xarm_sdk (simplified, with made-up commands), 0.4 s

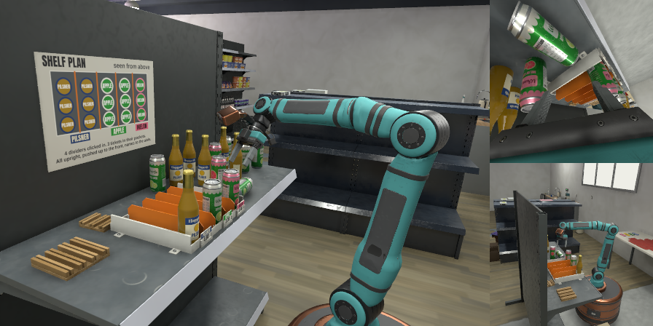R 532 -75 148, 27 52 -81, -85 53 6, 78. Base. Camera 98 1011 460, 34 -90 -26, -93 -36 4
arm.set_servo_cartesian([532.1, -74.9, 148.0, 175.8, 35.5, -124.5])
arm.set_gripper_position(604)
base.move(0.0, 0.0, 0.0)

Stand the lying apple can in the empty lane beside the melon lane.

arm.set_servo_cartesian([531.3, -140.5, 103.5, 173.2, 44.5, -98.3])
base.move(-0.1, 0.2, 0.0)
